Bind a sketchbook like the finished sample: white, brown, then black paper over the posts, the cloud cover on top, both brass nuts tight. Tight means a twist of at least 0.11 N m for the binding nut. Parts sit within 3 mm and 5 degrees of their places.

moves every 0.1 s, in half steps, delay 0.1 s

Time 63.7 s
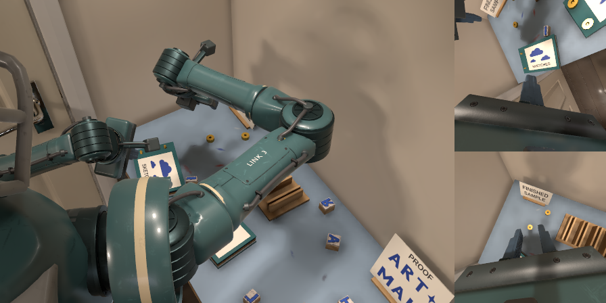C551 R478712459521588544592497461033e525659387 L442712421513582556477557421000e365693385

R495550490460472507500
R495550490461470511500
R497550490461468513500
R495548490463470513500
R495538492471478510500
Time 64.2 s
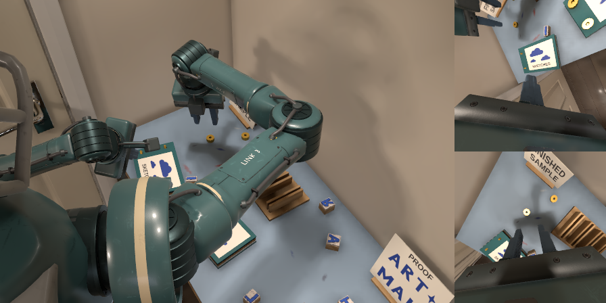C551 R477725456506599513599496488033e521662390 L442712421513582556477557421000e365693385

R498528494479488509500
R500514496488494507500
R500504498496498502500
hold
R500500500
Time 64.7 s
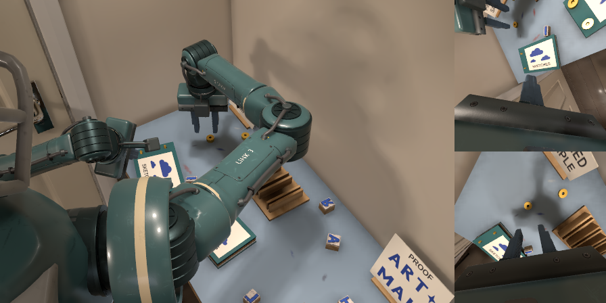C551 R477730455499600500600501497033e517665392 L442712421513582556477557421000e365693385

hold
hold
hold
R501512512 L502522498
R504526524500500500497 L504542498
R504542536 L504554498
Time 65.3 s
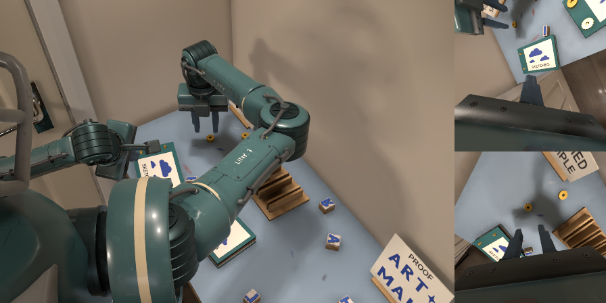C551 R477732457500600500600500497033e517665393 L442715420513582556477557421000e365694385

R505550542 L502552498
R502550534 L504552496
R501546520 L504552496
R501542508 L504552496
R502536502 L504552496
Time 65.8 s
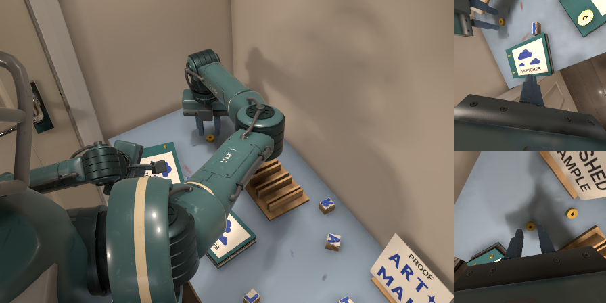C551 R478744465500600500600500497030e507671397 L443729420513582556477557421000e364699381

R500522500 L504550496
L504548496
L502538498
L500528498
L500520500
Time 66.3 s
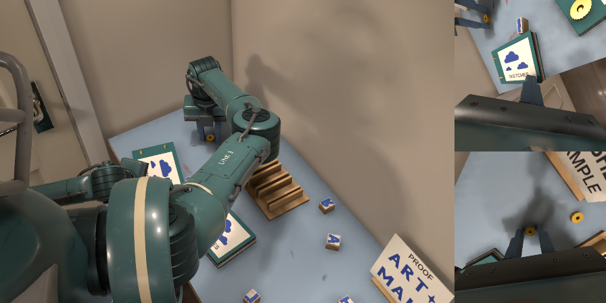C551 R478748465500600500600500497030e505673397 L444741419513582556477557421000e363703378

L500516500
L500510500
hold
hold
R500502500
R500504500500500500480
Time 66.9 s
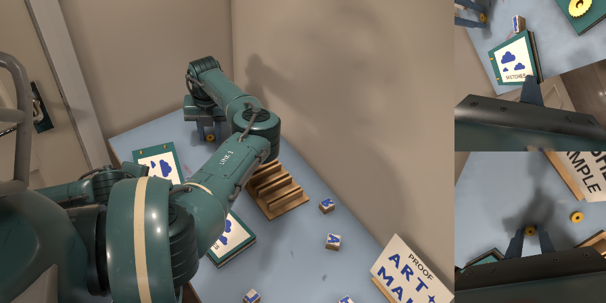C551 R478748465500600500600500497030e505673397 L444743419513582556477558421000e363704377

hold
hold
hold
R500498502
R500486502
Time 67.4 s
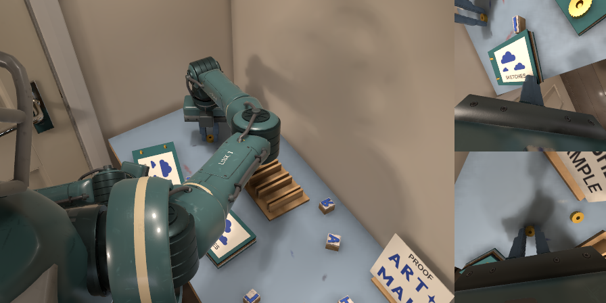C551 R478748465500600500600500497019e505673397 L444743419513582556477558422000e363704377

R500470500500496500500
R498448500500476500500
R494434500500452500500
R486446497500426500500
R482468495498410500500
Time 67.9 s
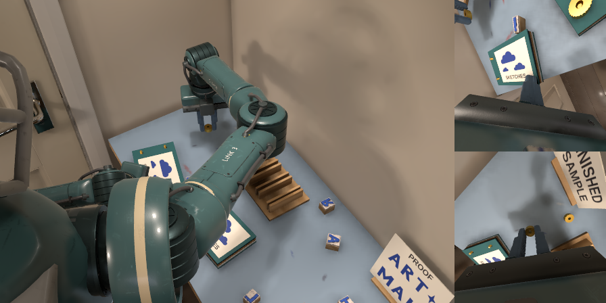C551 R477737465500600501598500521019e508669397 L444743419513582556477558422000e363704377

R478486495498402500500
R472494494500398500500
R469498492500398500500
R469500492500400500500
R468500494500400502500
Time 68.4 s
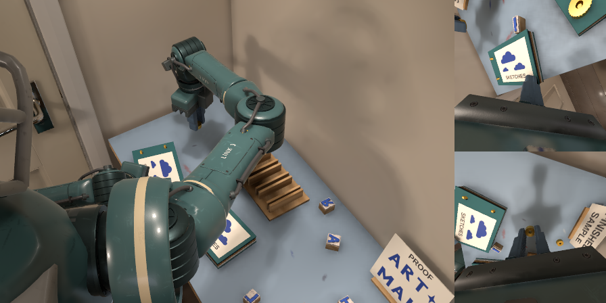C551 R470734463500600500545500589019e507666398 L444743419513582556477558422000e363704377

R468500494500398502500
R467500492500398500500
R469500492500398500500
R470500494500400500500
R469502492500400500500
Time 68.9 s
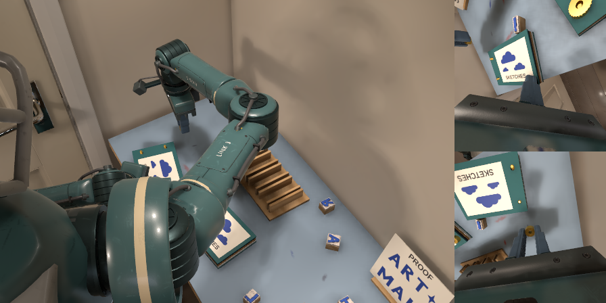C551 R462734461500600500456500590019e505666400 L444743419513582556477558422000e363704377

R469502492500398500500
R469500492500398500500
R468500494500400500500
R469502492500400500500
R472504494500398500500
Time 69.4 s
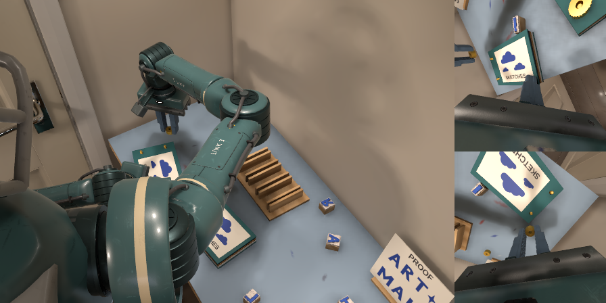C551 R453734459500600500402500520019e501666401 L444743419513582556477558422000e363704377

R472506494500402500500
R478508495498418500500
R486510497500438500500
R492508499500466500500
R498504498500488500500
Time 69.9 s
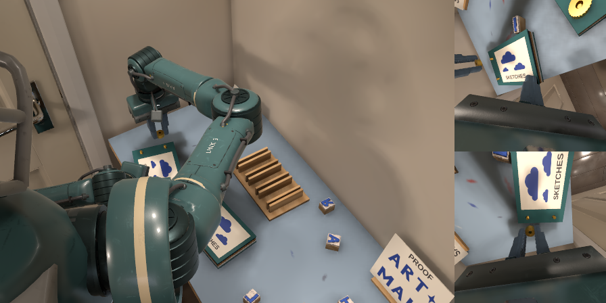C551 R448736457500600500413500450019e497666402 L444743419513582556477558422000e363704377

R500500500
hold
hold
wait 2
R509508489
R517514479
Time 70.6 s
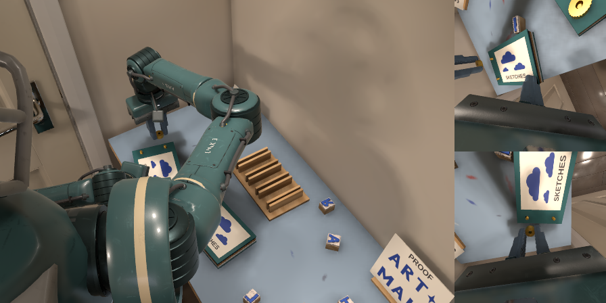C551 R448736457500600500414500448019e497666403 L444743419513582556477558422000e363704377

R517516479
R511512485
R506510494
R502510502
R500508504
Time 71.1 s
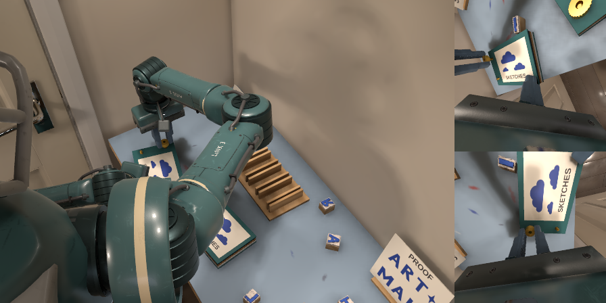C551 R451739453500600500414500448019e502667401 L444743419513582556477558422000e363704377

R498508504
R500506504
R500506502
R500508502
R500510502
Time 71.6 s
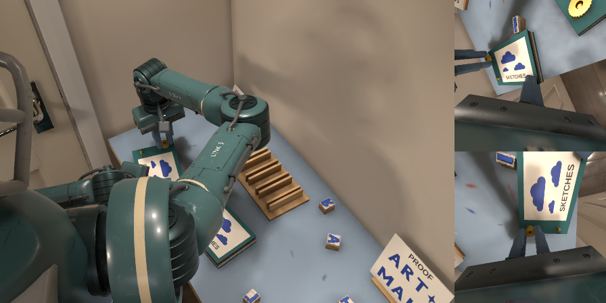C551 R451741454500600500414500448019e501668401 L444743419513582556477558422000e363704377

hold
hold
hold
R500506500
R500500500
